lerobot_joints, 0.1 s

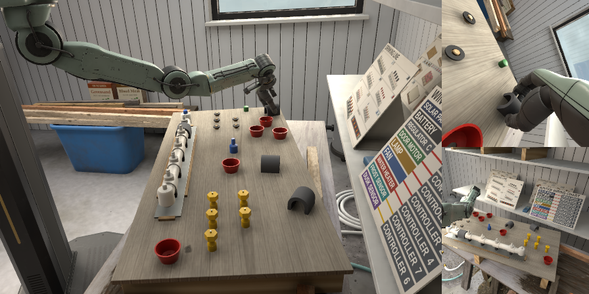R joints -7 59 39 35 -72 -93, 865 210 755, 41 0 -91, 3 100 1, 41, tips 19 26 149, 30 86 150, 8 86 150, -14 50 70. Torso joints 425. Base. Camera 347 -1098 1264, 19 88 -44, 97 -24 -7
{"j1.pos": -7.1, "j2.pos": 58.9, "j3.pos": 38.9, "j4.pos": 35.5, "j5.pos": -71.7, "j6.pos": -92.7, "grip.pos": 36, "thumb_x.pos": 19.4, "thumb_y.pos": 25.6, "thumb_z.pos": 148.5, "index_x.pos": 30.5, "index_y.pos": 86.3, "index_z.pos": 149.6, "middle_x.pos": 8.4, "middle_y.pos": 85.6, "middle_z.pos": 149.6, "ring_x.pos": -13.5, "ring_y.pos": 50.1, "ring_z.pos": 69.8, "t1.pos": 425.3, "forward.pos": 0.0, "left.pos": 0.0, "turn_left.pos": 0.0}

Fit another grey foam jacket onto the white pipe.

{"j1.pos": -7.0, "j2.pos": 58.7, "j3.pos": 38.3, "j4.pos": 35.6, "j5.pos": -71.1, "j6.pos": -93.2, "grip.pos": 22, "thumb_x.pos": 20.4, "thumb_y.pos": 37.6, "thumb_z.pos": 146.5, "index_x.pos": 30.5, "index_y.pos": 79.3, "index_z.pos": 148.6, "middle_x.pos": 8.3, "middle_y.pos": 77.6, "middle_z.pos": 147.6, "ring_x.pos": -13.5, "ring_y.pos": 50.7, "ring_z.pos": 68.2, "t1.pos": 446.9, "forward.pos": 0.1, "left.pos": 0.0, "turn_left.pos": 0.0}
